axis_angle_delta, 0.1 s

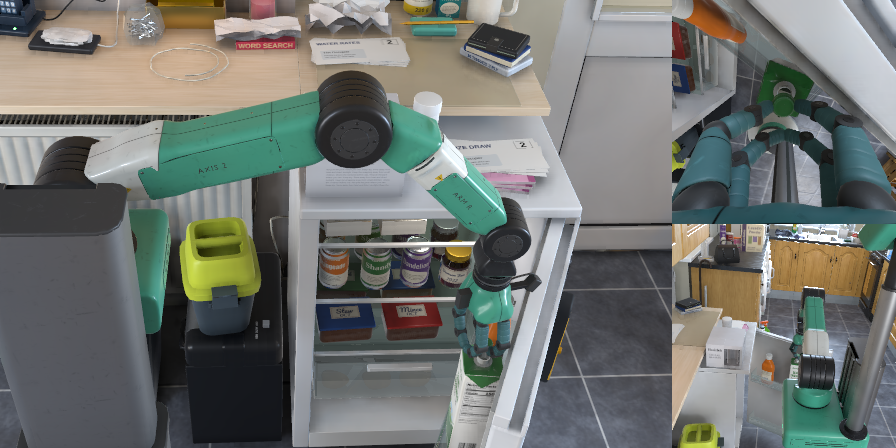R 48 -606 775, 0 0 -100, -96 -26 0, 20, tips 18 -18 146, 18 18 146, -18 5 142, -18 -5 142. Camera -883 -253 1838, 76 -9 -65, -7 -100 5

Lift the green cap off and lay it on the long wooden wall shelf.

position: 0.3 0.5 4.8; rotation: -0.11 -0.01 0.99 0.2; gripper: 0.6; thumb: 0.0 2.4 -1.1; index: 0.0 -3.3 -1.7; middle: 0.0 -1.8 -1.0; ring: 0.0 1.7 -1.0
